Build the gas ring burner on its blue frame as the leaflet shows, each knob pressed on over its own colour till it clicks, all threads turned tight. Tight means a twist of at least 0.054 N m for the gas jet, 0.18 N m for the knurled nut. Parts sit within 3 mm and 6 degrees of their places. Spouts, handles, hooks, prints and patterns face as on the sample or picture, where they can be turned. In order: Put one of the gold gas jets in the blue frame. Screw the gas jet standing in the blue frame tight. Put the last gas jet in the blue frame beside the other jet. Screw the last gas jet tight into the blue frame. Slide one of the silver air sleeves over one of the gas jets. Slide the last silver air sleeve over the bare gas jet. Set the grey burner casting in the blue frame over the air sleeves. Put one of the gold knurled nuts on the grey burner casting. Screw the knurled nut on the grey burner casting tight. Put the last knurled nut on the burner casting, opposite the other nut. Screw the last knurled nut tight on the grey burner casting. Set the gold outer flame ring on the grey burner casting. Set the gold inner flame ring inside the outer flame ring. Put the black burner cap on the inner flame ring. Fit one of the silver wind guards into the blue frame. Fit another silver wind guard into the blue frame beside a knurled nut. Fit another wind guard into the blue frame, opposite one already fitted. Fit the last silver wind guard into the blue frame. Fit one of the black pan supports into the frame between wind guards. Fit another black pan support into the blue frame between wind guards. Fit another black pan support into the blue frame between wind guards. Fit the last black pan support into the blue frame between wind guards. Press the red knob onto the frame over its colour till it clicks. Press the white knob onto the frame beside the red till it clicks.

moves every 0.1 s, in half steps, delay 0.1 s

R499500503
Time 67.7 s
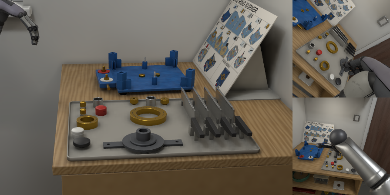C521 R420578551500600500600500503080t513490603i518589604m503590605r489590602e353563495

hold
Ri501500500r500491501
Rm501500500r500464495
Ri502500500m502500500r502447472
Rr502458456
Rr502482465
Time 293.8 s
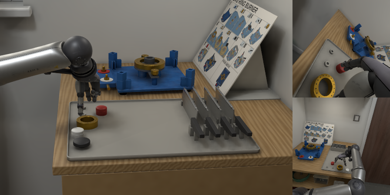C521 R464622551500600500518500598080t513489603i520590604m505590605r492534559e391595518

R502524504497500499500i500494501m500495500
R502538504t500505500i500495500m500495500
R501544502t500505501i500498500m500499500
R499540503t500511502i500496501m500496501r500500498
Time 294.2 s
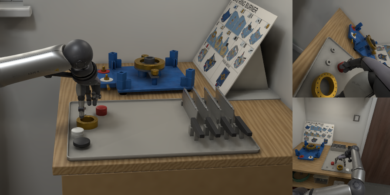C521 R464626551500600499518501598073t513496604i520581605m505583605r492534556e391596518

R498532501t500501500i501500500m500498500r500500499
Rr500500501
Ri500501499r500500501
hold
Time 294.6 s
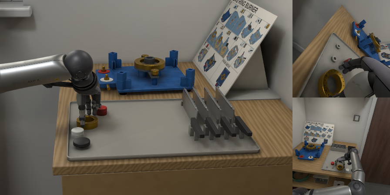C521 R464631551500600499518501598069t513499605i520581605m505581605r492534555e391597517

Rt500499500
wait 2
R501500502t500509500i500490500m500492500
R501502502t500512500i500487500m500488500
Rt500511500i500488500m500488500
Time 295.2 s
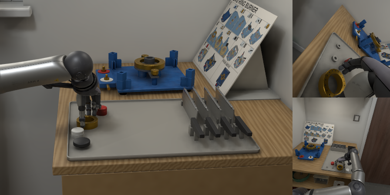C521 R464631551500600499518501598056t513505605i520572605m505574605r492534556e391597517

Rt499500500i500498500m500495500
Rt500502500i500498500m500500499
Rt500509500i499496500m500498499r500500498
Rt501516499i499494500m500495499
Rt501516499i499493500m500494499r500500497
R499494503i500491500m500493499
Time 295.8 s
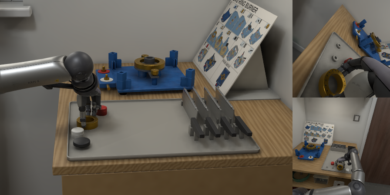C521 R464632551500600499518501598052t512506605i520571605m505571605r492534554e391597517

R499482503t501515499r500500498e499490498
R499462503r500500498e499472498
R499444503i499491499m500493499r500500498e499452498
R498436501e500442500
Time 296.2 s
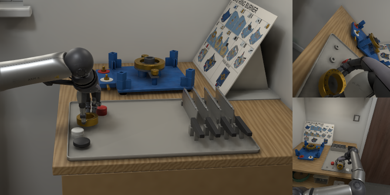C521 R464627551500600499518501598052t513506605i521570605m505571605r492534551e391593517

R498438501r500500498e498440501
R498450501e497450499
R499468503e497468499
Rr500501498
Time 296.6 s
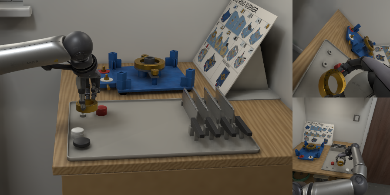C521 R464618551500600499518501598052t513506605i520570605m505570605r492534549e391585517

hold
hold
R505494517500504500500
R513490536500508500500t502515499r500501499
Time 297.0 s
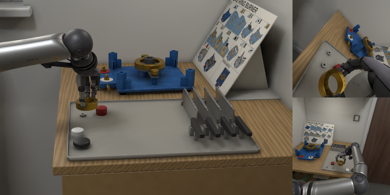C521 R464618551500600499519501598052t513506605i520570605m505570605r492535547e391584517

R525486563500516500500
R537482587500522500500
R545480607500526500500
R549478620500528500500
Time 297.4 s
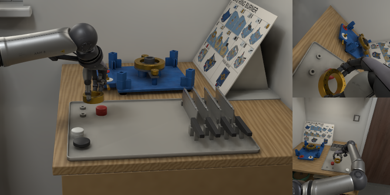C521 R469616561500600499527501596052t514506605i520570605m505570605r492536546e394582519

R551478626502530499500
R552476628501532497500
R552476628501532497500
R553476630501532497500
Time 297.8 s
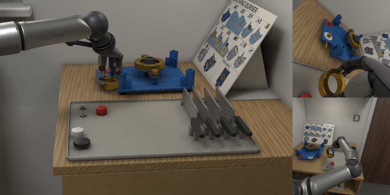C521 R478613582500600499544501590052t514506605i520570605m505570605r492536546e403574526

R553476630502532499500
R553476630502532499500e559456588
R552476628500532500500e557458598
R552476628499532498500e554462607
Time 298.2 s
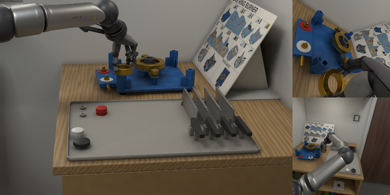C521 R488609606500600500561501579052t514506605i520570605m505570605r492536546e416564543

R552476628499532498500t500516499
R553476630501532497500
R550476629502532499500
R550478627501532497500
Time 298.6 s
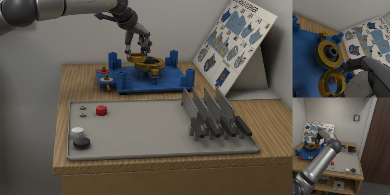C521 R498605627500600500575501566052t513506605i520570605m505570605r492536546e424559563

R546488618501530497500
R541502602499526498500
R529520573499518498500
R517532545
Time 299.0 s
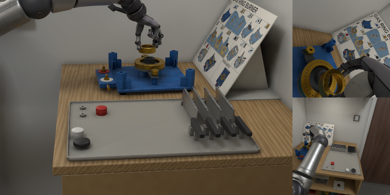C521 R505605645500600499584501554052t513506605i520570605m505570605r492536546e428561584

R507528521502504499500
R501514508502502499500
hold
R498498501
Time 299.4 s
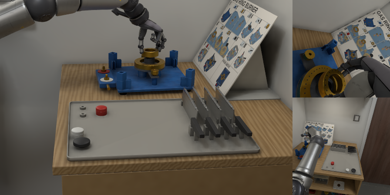C521 R506609647500600500585500552052t513506605i520570605m505570605r492536546e429563587

hold
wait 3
R496496500
hold
hold
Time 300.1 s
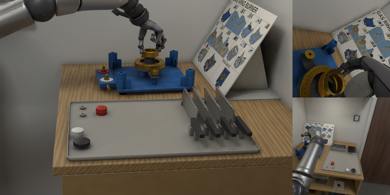C521 R506609647500600500585500552052t513506605i520570605m505570605r492536546e429563587

hold
R497502499
R497508497
R497510497
R497510499
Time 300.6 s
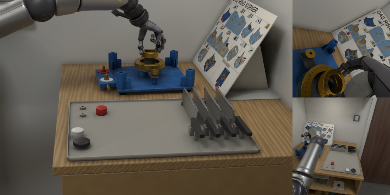C521 R506610647500600500585500552052t513506605i520570605m505570605r492536546e429563587

R496510502
R496510502e506508498
Re505508496
R498502501
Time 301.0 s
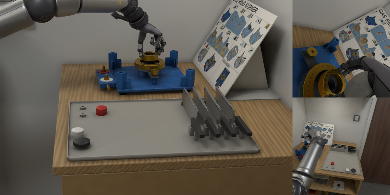C521 R506612647500600500585500552052t513506605i520570605m505570605r492536546e429564586

hold
Ri498492500m501494500
hold
hold
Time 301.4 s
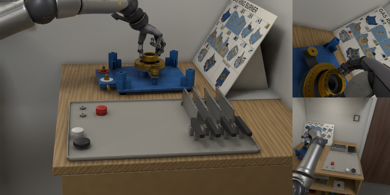C521 R506612647500600500585500552052t513506605i520571605m505571605r492536546e429564586

R498510501
R498520501
R498522501
R498516501
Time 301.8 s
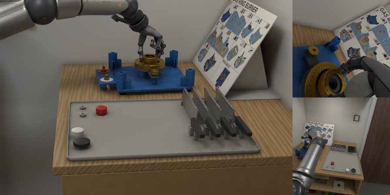C521 R506615647500600500585500552052t513506605i520571606m506571606r492536546e430565586

hold
hold
hold
hold
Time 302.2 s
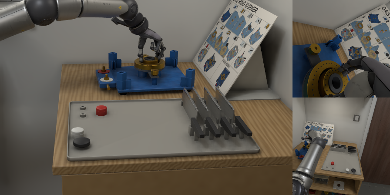C521 R506616647500600500585500552052t513506605i520571606m506571606r492536546e430565586

Rt500508500i499495500m500497500
R498496501t501500500i500499500m500499500
Rt500499500i500502500m500502500
Rt500498500i500503500m500503500
Rt500497500i500504500m500504500
Rt500494500i500506500m500508500r500499502
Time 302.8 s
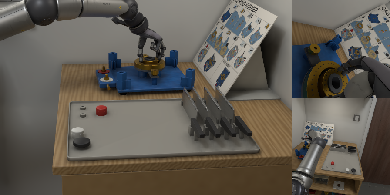C521 R506616647500600500585500552057t513504605i520573606m505573606r492536546e430565586

R496498502t500496500m500506500r500499504
Rt499498500i500504500r500499504
Rr500499505
R497490499r500499505
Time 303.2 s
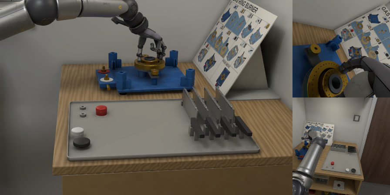C521 R506616647500600500585500552068t513499605i520580606m506579606r492534551e430565586

R497472499
R493456490r500500502
R488444472498496501500r500500501
R479452446498492501500
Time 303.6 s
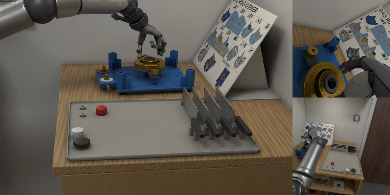C521 R506612646500600500585500552068t512499605i520580606m506580606r492534555e429564585

R472470414500488500500
R463492392500486500500
R458506376500484500500e470494369
R455512374500482500500
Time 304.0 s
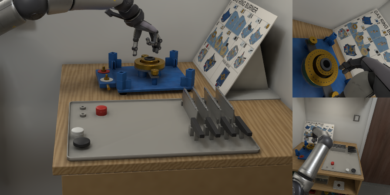C521 R500607629500600500581500559068t512499605i520580606m506580606r492534555e425558567

R454514372500480500500
R456514371500480500500
R456516371498482501500
R457514373498482501500
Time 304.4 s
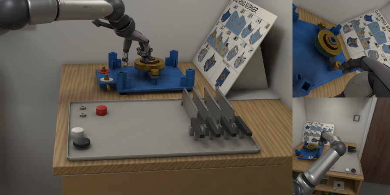C521 R493610607501600500574499568068t512499605i520580606m506580606r492534555e417561546

R455516374498482501500e443546402
R457514373500482500500
R456516371500482500500
R456514371498480501500
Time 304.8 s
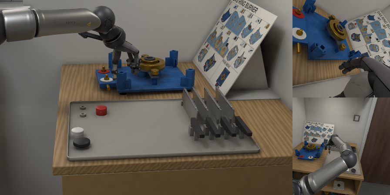C521 R486613585501600500566499575068t512499605i520580606m506580606r492534555e407569531

R457514373499480503500
R457514373498480501500
R457514373500482500500
R456514371500482500500
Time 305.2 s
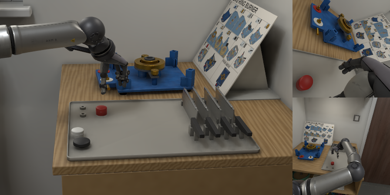C521 R479616563501600500557500582068t512499605i520580606m506580606r492534555e397577521

R456514371498482501500
R456514371498482501500
R459516372498482501500
R459514374498482501500
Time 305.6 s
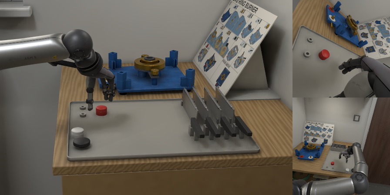C521 R472618544501600500550500587068t512499605i520580606m506580606r492534555e390583517

R460514380498482501500
R464514396498484501500
R472516419500488500500
R482514447
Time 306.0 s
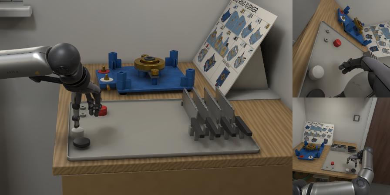C521 R465621523501600500540500592068t512499605i520580606m506580606r492534555e387586516

R490508472
R496502491498498501500
hold
R499498503
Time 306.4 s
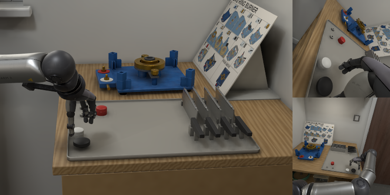C521 R464622519501600500538500592068t512499605i520580606m506580606r492534555e387587516

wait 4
R502498504
hold
hold
R499500503
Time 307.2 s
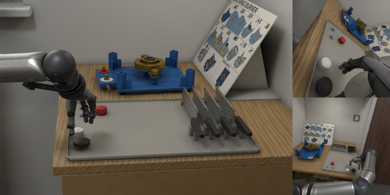C521 R464622519501600499538500592068t512499605i520580606m506580606r492534555e387586516

hold
hold
R499510503501500502500t500503500i500497500m500497500
R501524502t500504500m500496500
R501538502t500504500i500497500
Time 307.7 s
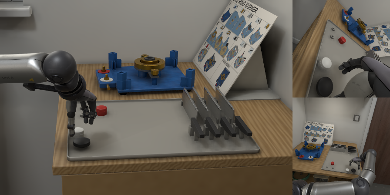C521 R464624519500600500538500592063t513501605i520578606m505577606r492534555e387586516

R501544502t500504500i500497500m500496500
R499540503i500497500
R499530503i500497500
R499518503t500503500i500499500m500498499
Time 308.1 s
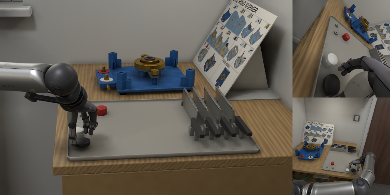C521 R464630519500600500538500592057t513505605i520575606m505574606r492534555e387587516

Rt500501500i500499500m500499500
Rt500504500i500499500m500497500
Rt500499500m500501500
Rt500499500m500501500
hold
Rt500508500i500493500m500490500
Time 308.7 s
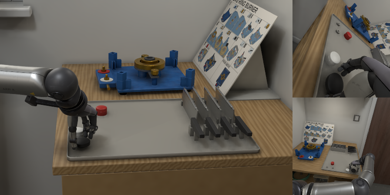C521 R464632519500600500538500592054t513507605i520573606m505573606r492534555e387588516

R499500503t500510500i500489500m500488500
Rt500510500i500489500m500488500
Rt500505500i500495500
R498500501t500500499m500498499
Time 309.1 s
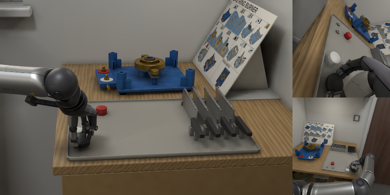C521 R464632519500600500538500592036t513513605i520563606m505562606r492534555e387588516

Rt500506499i500497499m500497498r500500499
Rt501512498i500495499m500494498r500500498
Rt501515498i499494499m500493498r500500497
R501496502i499494499
R501486502t501515497i499493499m500491498r500500498
